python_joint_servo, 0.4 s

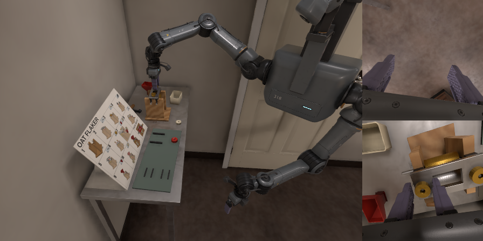R joints -6 122 -20 79 -70 36 139, 332 -705 1034, 0 0 -100, 84 54 0, 34. L joints 14 -9 -25 76 -24 -90 122, 461 -10 655, 2 -4 -100, -95 30 -3, 94. Torso joints 353. Base. Camera 1025 130 1623, -58 -52 -63, -67 74 0
right.servo_j([-0.103, 2.133, -0.342, 1.377, -1.226, 0.634, 2.424])
right.gripper.move(0.034)
left.servo_j([0.250, -0.150, -0.428, 1.321, -0.412, -1.574, 2.127])
left.gripper.move(0.094)
torso.move(0.353)
base.move(0.000, 0.000, 0.000)

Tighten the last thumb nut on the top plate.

right.servo_j([-0.134, 2.214, -0.433, 1.416, -1.073, 0.717, 1.923])
right.gripper.move(0.040)
left.servo_j([0.250, -0.150, -0.427, 1.323, -0.412, -1.575, 2.126])
